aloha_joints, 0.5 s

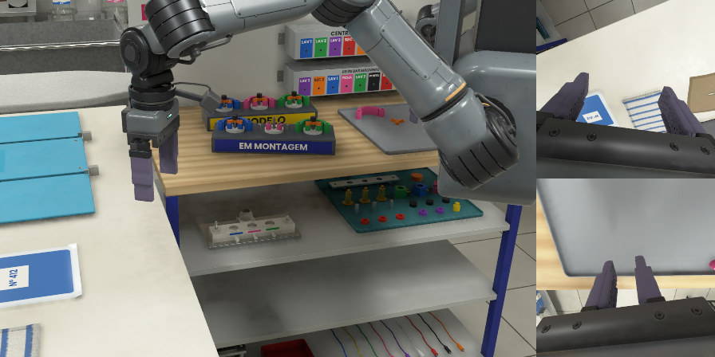R joints 34 136 -72 120 -49 19 -41, 134 -627 86, 0 0 -100, -77 -64 0, 27. L joints 138 -6 126 78 74 52 -154, 529 414 306, 0 0 -100, 0 100 0, 94. Torso joints 381. Base. Camera 144 1347 770, 20 -89 -42, -97 -22 2
[2.413, -0.110, 2.200, 1.364, 1.293, 0.914, -2.681, 1.00, 0.599, 2.371, -1.249, 2.097, -0.859, 0.333, -0.722, 0.29, 0.381, 0.000, 0.000, 0.000]

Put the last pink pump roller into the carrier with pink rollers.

[2.412, -0.110, 2.200, 1.364, 1.293, 0.915, -2.680, 1.00, 0.677, 2.474, -1.587, 1.986, -0.725, 0.371, -0.850, 0.29, 0.381, 0.000, 0.000, 0.000]
